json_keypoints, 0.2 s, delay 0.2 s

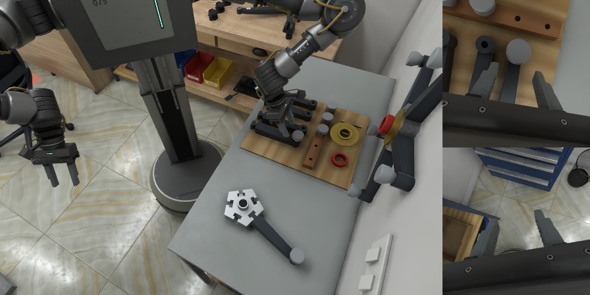R 412 -333 173, 55 -13 -82, -23 -97 0, 56. L 371 433 97, 32 34 -88, 73 -68 1, 54. Camera 896 90 884, -54 9 -83, 25 97 -7
{"right": {"points": [345.8, -317.8, 271.7, 420.8, -296.2, 173.1, 403.7, -370.1, 173.0]}, "left": {"points": [332.6, 392.1, 203.0, 398.5, 407.4, 97.1, 344.0, 457.8, 96.5]}}

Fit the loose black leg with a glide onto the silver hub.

{"right": {"points": [345.9, -318.0, 272.0, 420.9, -296.3, 173.4, 403.7, -370.2, 173.2]}, "left": {"points": [308.6, 365.0, 207.0, 366.3, 372.9, 95.7, 311.4, 423.1, 95.7]}}
